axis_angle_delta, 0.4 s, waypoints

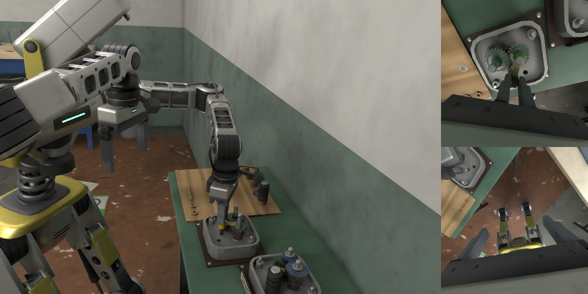R 289 -38 288, 0 0 -100, 0 -100 0, 110. L 465 125 75, 0 0 -100, 8 -100 0, 16. Base. Camera 719 -609 621, -32 86 -40, 93 37 5

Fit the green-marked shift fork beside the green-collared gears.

left position: 0.0 0.0 0.0; gripper: 2.7
